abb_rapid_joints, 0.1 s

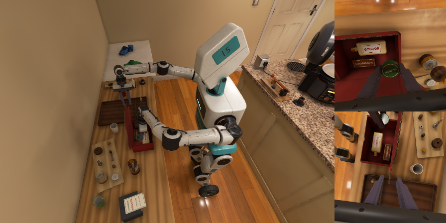R joints 102 19 -98 33 -69 95 -79, 634 -223 248, -1 20 -98, 100 6 0, 36. L joints 101 9 -108 79 89 -73 77, 552 17 137, 24 3 -97, -12 99 0, 52. Torso joints 377. Base. Camera 399 682 1090, -5 -68 -73, -99 11 -3
T_ROB_R: MoveAbsJ [101.9,19.4,-98.0,33.0,-68.8,95.0,-78.8], vmax, fine, tool0;
T_ROB_R: g_MoveTo 35.7;
T_ROB_L: MoveAbsJ [100.7,8.8,-107.8,78.9,89.5,-73.1,77.5], vmax, fine, tool0;
T_ROB_L: g_MoveTo 52.1;
Set_torso [377.1];
Set_base [0.0,0.0,0.0];

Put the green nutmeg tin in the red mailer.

T_ROB_L: MoveAbsJ [99.5,5.9,-107.1,73.8,89.2,-72.6,72.6], vmax, fine, tool0;
T_ROB_L: g_MoveTo 47.2;
